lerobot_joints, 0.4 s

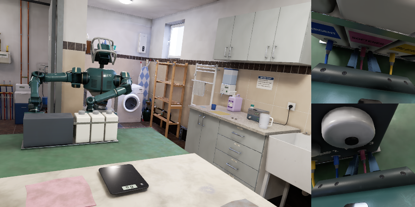R joints 90 59 -118 72 -84 25 4, 626 -428 920, 62 10 -77, 18 -98 1, 26. L joints 86 -7 -111 70 -128 72 100, 564 -75 920, 61 9 -79, 16 -99 1, 25. Torso joints 442. Base. Camera 2071 -148 1405, -93 32 -18, 30 95 10
{"right_j1.pos": 90.3, "right_j2.pos": 58.6, "right_j3.pos": -117.7, "right_j4.pos": 72.3, "right_j5.pos": -84.2, "right_j6.pos": 24.8, "right_j7.pos": 3.6, "right_grip.pos": 24, "left_j1.pos": 85.5, "left_j2.pos": -6.6, "left_j3.pos": -110.5, "left_j4.pos": 69.9, "left_j5.pos": -127.7, "left_j6.pos": 71.5, "left_j7.pos": 100.4, "left_grip.pos": 23, "t1.pos": 442.4, "forward.pos": 0.0, "left.pos": 0.0, "turn_left.pos": 0.0}

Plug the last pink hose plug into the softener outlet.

{"right_j1.pos": 90.1, "right_j2.pos": 58.5, "right_j3.pos": -117.6, "right_j4.pos": 72.1, "right_j5.pos": -83.9, "right_j6.pos": 24.9, "right_j7.pos": 3.2, "right_grip.pos": 31, "left_j1.pos": 85.5, "left_j2.pos": -6.6, "left_j3.pos": -110.4, "left_j4.pos": 69.8, "left_j5.pos": -127.5, "left_j6.pos": 71.5, "left_j7.pos": 100.3, "left_grip.pos": 31, "t1.pos": 442.3, "forward.pos": -0.1, "left.pos": 0.0, "turn_left.pos": 0.0}
